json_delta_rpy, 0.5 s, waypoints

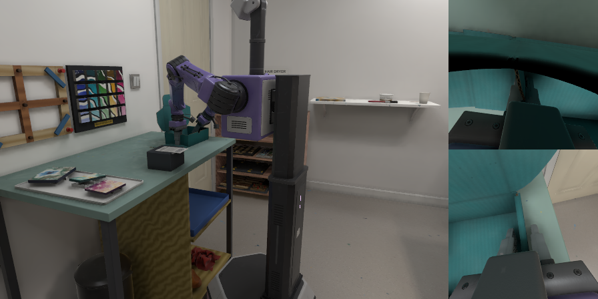R 544 -250 40, 64 0 -77, 6 -100 5, 27. L 520 -50 15, 0 1 -100, 1 -100 -1, 7. Base. Camera -458 1162 383, 48 -84 -26, -87 -50 0

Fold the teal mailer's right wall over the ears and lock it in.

{"right": {"position": {"x": 2.5, "y": -0.7, "z": -13.3}, "rotation": {"roll": 0.1, "pitch": -0.3, "yaw": 0.5}, "grip": 0.12}, "left": {"position": {"x": 0.9, "y": -0.8, "z": -5.1}, "rotation": {"roll": -0.3, "pitch": 0.4, "yaw": 0.0}, "grip": 0.38}}
